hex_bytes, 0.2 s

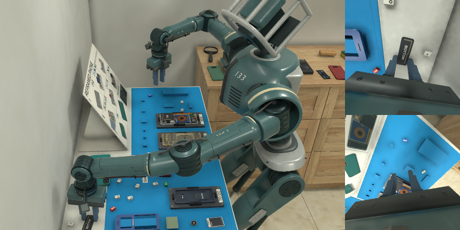R -33 902 1554, 0 100 0, 65 0 76, 30. L -236 1022 884, 0 100 0, -99 0 10, 28. Base. Camera 1032, 2 57 82, 100 -3 0

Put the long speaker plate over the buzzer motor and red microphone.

800800800800800800B908057FD7CD800800800C3E800800800
